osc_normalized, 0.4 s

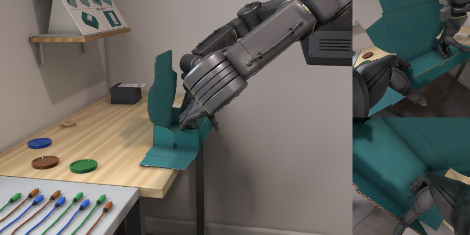R 470 -146 808, -57 -10 -82, 81 12 -58, 81, tips 13 -30 90, 17 64 105, 5 66 104, -10 67 104, -24 61 92. L 402 43 858, 4 -49 -87, -100 -1 -4, 81, tips 13 10 103, 17 -87 105, 3 -90 105, -11 -91 102, -23 -87 86. Base. Camera 20 1153 1221, 37 -89 -28, -93 -37 -3

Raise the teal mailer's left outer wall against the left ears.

[0.004, 0.001, -0.003, 0.000, 0.000, 0.000, -0.99, 0.000, 0.000, 0.000, 0.006, 0.049, -0.009, -0.025, 0.065, 0.001, 0.000, 0.000, 0.000, 0.000, 0.000, 0.000, 0.003, 0.001, -0.001, 0.000, 0.000, 0.000, -0.99, 0.000, 0.000, 0.000, 0.000, 0.000, 0.000, 0.000, 0.000, 0.000, 0.007, 0.001, -0.003, 0.000, 0.000, 0.000, 0.000, 0.000, 0.000]
